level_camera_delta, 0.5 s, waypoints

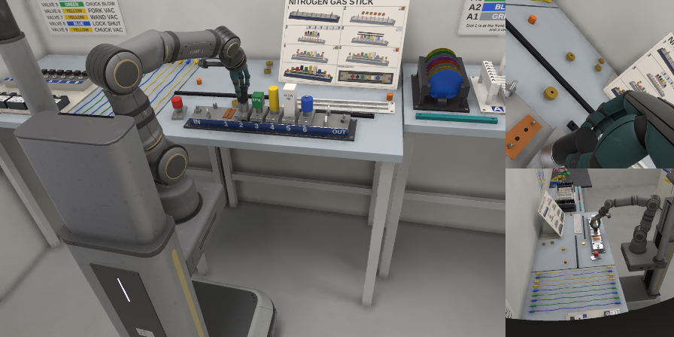R -85 540 1077, 0 100 0, 29 0 96, 27, tips 13 18 105, 17 58 105, 3 57 105. Base. Camera 1509, -6 62 79, 100 9 0

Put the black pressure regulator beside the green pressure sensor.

R499502500500500499485t500518496i500488496m500496498 B500500500
